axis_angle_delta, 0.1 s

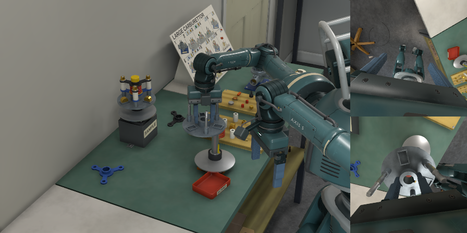R 309 -426 229, 1 0 -100, -97 23 -1, 43. L 340 93 392, 0 0 -100, 0 -100 0, 110. Base. Camera 866 1052 1198, -25 -82 -52, -95 31 -2

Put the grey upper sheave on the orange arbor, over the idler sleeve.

right position: -3.8 -1.7 0.7; rotation: -0.03 0.10 -0.99 1.1; gripper: 3.3
left position: 0.0 0.0 0.0; rotation: -0.12 -0.99 -0.02 0.1
base: 0.0 0.0 0.0
